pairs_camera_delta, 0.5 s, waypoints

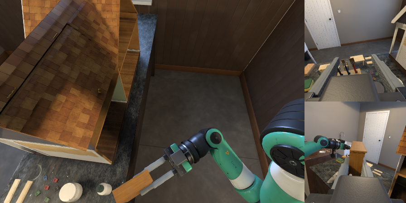R -30 219 398, -86 43 -28, -51 -73 45, 26. L -349 436 342, -93 -6 35, 25 -82 52, 80. Base. Camera 832, 0 -53 -85

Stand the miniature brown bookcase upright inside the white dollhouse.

R: position x=+0 y=+0 z=+0 rotation rx=-0.1 ry=+0.1 rz=+0.1 grip=-26 | L: position x=+0 y=+0 z=+0 rotation rx=+0.0 ry=-0.1 rz=+0.0 | base forward=-21 left=-30 turn_left=+2.4
